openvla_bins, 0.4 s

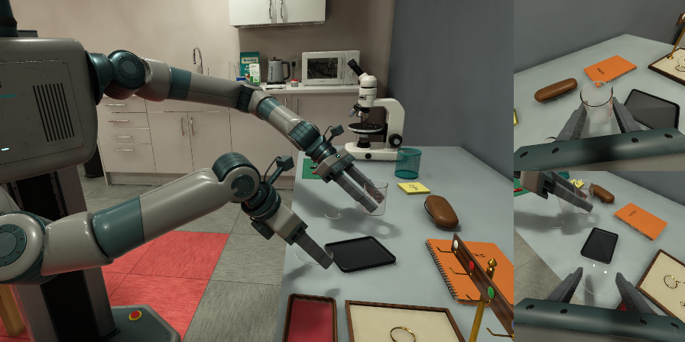R 118 167 690, 60 61 52, 44 30 -85, 79. L 310 80 852, 68 69 -26, -59 30 -75, 56. Camera 466, -4 -94 -35

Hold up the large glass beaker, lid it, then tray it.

129 64 107 128 128 128 147 80 125 73 130 169 143 100
